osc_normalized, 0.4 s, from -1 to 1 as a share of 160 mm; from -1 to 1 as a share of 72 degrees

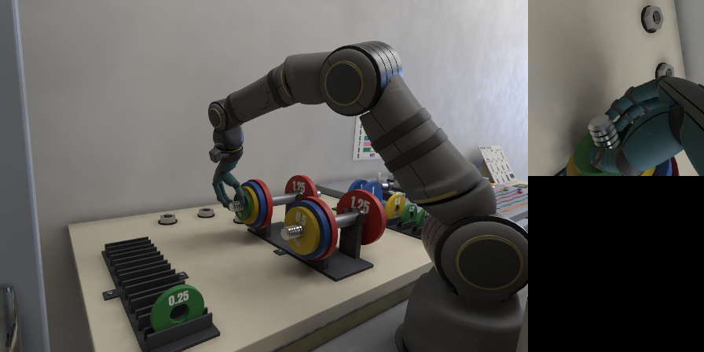R 532 77 103, -32 -41 -86, 90 17 -41, 29, tips 13 19 104, 20 61 105, 5 60 105. Base. Camera -88 439 301, 80 -57 -18, -57 -82 4

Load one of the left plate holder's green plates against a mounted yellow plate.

[-0.136, 0.202, 0.280, 0.054, -0.014, -0.015, 0.52, 0.009, 0.077, -0.012, -0.004, -0.019, 0.002, 0.001, -0.026, -0.006, 0.000, 0.000, 0.000]
